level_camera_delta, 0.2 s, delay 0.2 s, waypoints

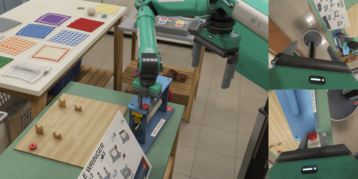R 81 778 1048, 0 100 0, 91 0 -41, 39. L 217 407 708, 0 100 0, -48 0 88, 110. Base. Camera 999, 2 55 83, 100 -4 0

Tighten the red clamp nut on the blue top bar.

R500500500500489500461 L500501500500500500500 B500500500
